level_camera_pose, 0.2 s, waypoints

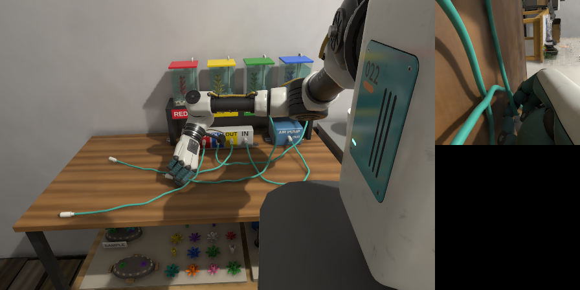R -148 462 630, -64 74 -18, 27 0 -96, 0, tips 17 40 106, 19 51 107, 7 45 64, -10 42 57, -22 41 52. Base. Camera 466, -2 48 88, 100 4 0
R463615407436574482527500404000t500500500i500500500m500500500r500500500l500500500 B500500500

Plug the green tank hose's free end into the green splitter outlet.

R463615407436575482527500404013t500486500i498518500m500499506r500499506l500498505
